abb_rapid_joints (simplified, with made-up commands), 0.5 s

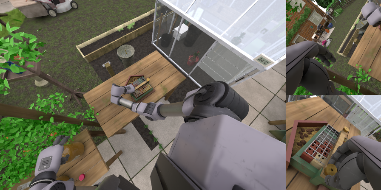R joints 22 -8 54 -40 -94 120, 475 -302 117, 1 0 -100, -38 -92 -1, 22, tips 15 28 124, 22 66 125, 5 64 124, -12 43 56, -28 40 50. L joints 11 5 135 31 -96 -34, 479 201 422, 34 -2 -94, -63 74 -24, 72, tips 15 -4 124, 24 -90 126, 5 -90 125, -11 -40 66, -27 -38 59. Torso joints 667. Base. Head -60 69. Camera 188 -48 954, 18 -31 -93, -87 -50 0
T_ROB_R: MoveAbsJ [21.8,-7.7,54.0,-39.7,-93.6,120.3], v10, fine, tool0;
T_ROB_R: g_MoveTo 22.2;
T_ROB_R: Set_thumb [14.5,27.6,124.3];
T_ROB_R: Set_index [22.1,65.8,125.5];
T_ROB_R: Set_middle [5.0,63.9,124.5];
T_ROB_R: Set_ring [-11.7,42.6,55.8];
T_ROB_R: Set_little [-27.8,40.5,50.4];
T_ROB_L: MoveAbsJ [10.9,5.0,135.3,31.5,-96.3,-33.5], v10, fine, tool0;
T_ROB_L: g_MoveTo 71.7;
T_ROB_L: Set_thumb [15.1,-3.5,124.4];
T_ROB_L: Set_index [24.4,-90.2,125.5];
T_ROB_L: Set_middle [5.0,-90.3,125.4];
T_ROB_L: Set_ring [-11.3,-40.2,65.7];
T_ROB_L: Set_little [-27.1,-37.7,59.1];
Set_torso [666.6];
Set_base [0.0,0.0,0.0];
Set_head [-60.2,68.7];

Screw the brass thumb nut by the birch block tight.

T_ROB_R: MoveAbsJ [41.3,-2.4,26.0,-10.8,-103.4,166.3], v300, fine, tool0;
T_ROB_R: g_MoveTo 7.6;
T_ROB_R: Set_thumb [18.3,41.6,121.3];
T_ROB_R: Set_index [21.2,57.5,123.3];
T_ROB_R: Set_middle [5.0,58.9,123.2];
T_ROB_R: Set_ring [-11.6,42.6,55.7];
T_ROB_R: Set_little [-27.4,39.7,50.9];
T_ROB_L: MoveAbsJ [10.9,5.2,135.4,31.7,-96.4,-33.3], v10, fine, tool0;
T_ROB_L: g_MoveTo 71.6;
T_ROB_L: Set_thumb [15.0,-3.8,124.4];
T_ROB_L: Set_index [24.0,-90.0,125.5];
T_ROB_L: Set_middle [5.0,-90.1,125.4];
T_ROB_L: Set_ring [-11.4,-40.2,65.8];
T_ROB_L: Set_little [-27.4,-38.1,59.0];
